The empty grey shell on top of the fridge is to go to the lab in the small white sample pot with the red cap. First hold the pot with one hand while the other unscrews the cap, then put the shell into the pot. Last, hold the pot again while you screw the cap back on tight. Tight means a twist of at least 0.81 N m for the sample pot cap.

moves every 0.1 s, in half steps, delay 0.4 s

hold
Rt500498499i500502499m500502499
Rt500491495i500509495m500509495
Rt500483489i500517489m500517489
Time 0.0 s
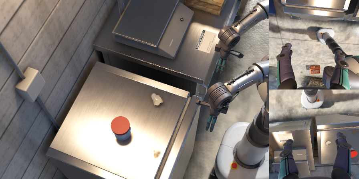C561 R561826455500600500460500408083t500450596i508549597m492549597e609774482 L543806386500600500540500592083t500550596i508451597m492451597e592770411

Rt500480485i500521485m500521485
Rt500485487i500516487m500516487
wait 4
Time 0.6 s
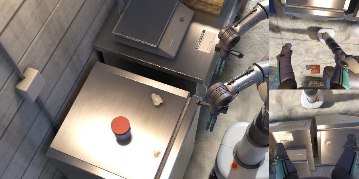C561 R561826455500600500460500408083t500432584i508567585m492567585e609774482 L543806386500600500540500592083t500550596i508451597m492451597e592770411

R500502500i500503497m500503497 L500502500
R500510500e500512500 L500510500e500512500
R500522500e500524500 L500522500e500524500
R500532500e500534500 L500532500e500534500
R500542500e500538500 L500542500e500538500
R501550499e499542501 L500550500e501542501
R501548499e499542501 L501548499e501542501
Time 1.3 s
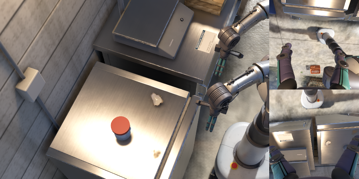C561 R561827455500600500460500408083t500427579i508572581m492572581e609775482 L543807386500600500540500592083t500550596i508451597m492451597e592771411

R501542501e500542500 L503542500e501542501
R501540501e501542499 L501540501e500542500
R500542500e500542500 L500540500e500542500
R500542500e500542500 L500542500e500542500
R500542500e500542500 L500544500e500542500
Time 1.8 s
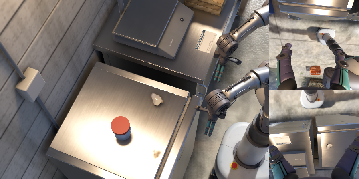C561 R561839455500600500460500408083t500427579i508573580m492573580e608785482 L543819386500600500540500592083t500550596i508451597m492451597e592781411

R500540500e500542500 L500540500e500542500
R500540500e500542500 L500538500e500542500
R501542499e500542500 L500540500e500542500
R501542499e500542500 L500542500e500542500
R500540500e500542500 L501542499e500542500
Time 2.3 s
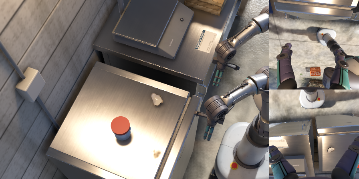C561 R561850455500600500460500408083t500427579i508573580m492573580e608797482 L543831386500600500540500592083t500550596i508451597m492451597e592792411

R500542500e500542500 L501542499e500542500
R500540500e500542500 L500540500e500542500
R500540500e500542500 L501540501e500542500
R500540500e500542500 L501542501e500542500
R501540501e500542500 L500540500e500542500
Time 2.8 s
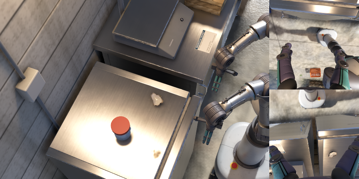C561 R561862455500600500460500408083t500427579i508573580m492573580e608808482 L543842386500600500540500592083t500550596i508451597m492451597e592804411

R501534501e503540500 L500534500e500542497
R500524500e503536500 L500524500e500536497
R501512499e501522499 L500512500e500522497
R500504500 Le500506500
hold
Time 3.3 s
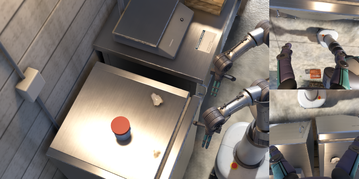C561 R561873455500600500460500408083t500427579i508573580m492573580e608819482 L543853386500600500540500592083t500550596i508451597m492451597e592815411

R500502500
hold
hold
hold
Le508494485
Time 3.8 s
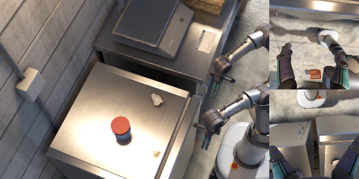C561 R561876455500600500460500408083t500427579i508573580m492573580e609824482 L543856386500600500540500592083t500550596i508451597m492451597e592820411

Le514490475
R499498501500514500500t500503504i500496504m500496504 L494502500502500504500
R493498505500536500500t500507506i500493506m500493506 L485506505502498507500
R489498506500554500500t500510508i500490508m500490508 L467514513505498515500
R486498506500566500500t500510508i500489508m500489508 L444522520507496525500
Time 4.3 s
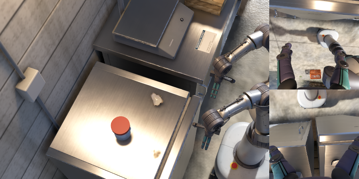C561 R561876455500600500460500408083t500427579i508573580m492573580e609824482 L543856386500600500540500592083t500550596i508451597m492451597e592819410

R485498508500574500500t500508507i500489508m500489508 L425530526509496535500
R483498509500580500500t500507506i500493505m500493505 L411536533512494543500
R482498511500588500500t500507504i500495503m500495503 L405538533515494549500e475508507
R479498511500594500500i500496502m500496502e492504482 L405538533515494554500
R479498511500598500500e487508491 L411538533515492557500
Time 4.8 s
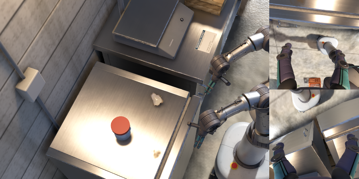C561 R559876456500600500425500434083t500438588i508562589m492562589e609824479 L533860389486599504538502592083t500550596i508451597m492451597e592819408

R479498511500600500500e486510498 L419534529517492559500
R483496509500590500500e486510501 L436526520515492552500
R485496508500572500500e489508503 L454520512510494539500e477492401
R489498506500558500500e491506498 L465518512508494529500
R489498506500552500500e493504493 L468516511506496527500e454532339
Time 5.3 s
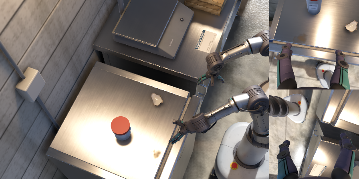C561 R553875459500600500401500512083t500446593i508554594m492554594e607825474 L508870398441580515531505595083t500550596i508451597m492451597e585821408

R488498508500562500500e491506498 L464516513506496532500e434572343
R483498509500580500500e486510501 L451516518512494546500e420602376
R481498509500594500500e483514498 L443518518517492553500
R479498511500602500500e483514498 L441520517518490554500
R481498512500604500500e483516498 L444524517515492552500
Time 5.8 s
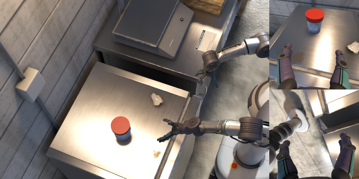C561 R550875461500600500427500568083t500446593i508554594m492554594e604827473 L496875403419555518525506597083t500550596i508451597m492451597e577822379

R479496514500600500500e482516499 L453528516513494545500
R479496511500596500500e481516497 L464532513509498532500
R481496509500592500500e482516499 L478534510504500517500
R483498509500586500500e482518499 L490528505
R486498509500580500500e484516497 L499514501
